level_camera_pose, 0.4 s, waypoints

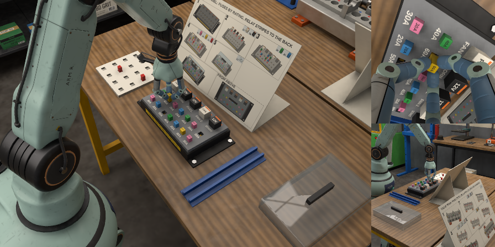R -53 784 803, 1 100 1, 82 -1 57, 11, tips 0 -12 146, 13 7 146, -12 7 146. Base. Camera 861, 0 76 66, 100 0 0
R487696451501600501582499557011t500500500i500500500m500500500 B500500500

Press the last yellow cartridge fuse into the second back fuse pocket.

R487698451500600502583499556000t500506497i491495495m509495495
